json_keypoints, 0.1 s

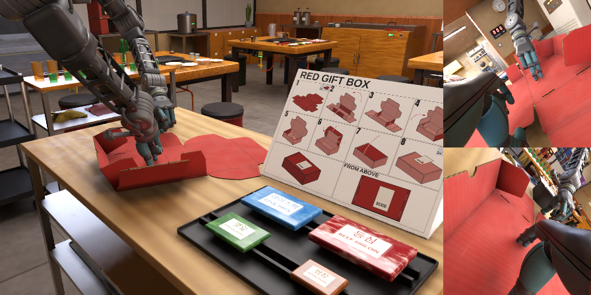R 211 -282 834, 23 3 -97, 1 100 3, 96, tips 16 -16 121, 24 104 125, 6 106 125, -10 41 66. L 267 -64 848, 7 -42 -90, -12 90 -43, 28, tips 16 -17 107, 16 -77 107, 6 -44 74, -10 -40 66. Base. Camera 156 -1242 1262, 23 90 -37, 97 -25 -1
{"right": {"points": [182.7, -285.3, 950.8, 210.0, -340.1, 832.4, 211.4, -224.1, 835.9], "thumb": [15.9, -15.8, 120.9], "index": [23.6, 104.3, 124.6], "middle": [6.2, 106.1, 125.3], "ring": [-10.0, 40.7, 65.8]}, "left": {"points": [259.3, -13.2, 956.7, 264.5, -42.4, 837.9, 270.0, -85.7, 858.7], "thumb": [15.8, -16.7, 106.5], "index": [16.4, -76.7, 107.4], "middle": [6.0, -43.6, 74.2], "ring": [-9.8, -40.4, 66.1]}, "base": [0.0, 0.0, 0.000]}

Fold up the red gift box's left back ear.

{"right": {"points": [179.6, -285.5, 937.7, 207.3, -340.4, 820.7, 208.9, -229.5, 821.6], "thumb": [17.9, -7.6, 122.9], "index": [26.1, 91.3, 127.6], "middle": [6.1, 106.7, 125.7]}, "left": {"points": [258.9, -23.9, 970.3, 264.2, -55.6, 852.5, 269.4, -96.4, 872.5], "thumb": [16.3, -19.4, 104.9], "middle": [6.0, -43.6, 74.3], "ring": [-9.8, -40.3, 65.5]}}
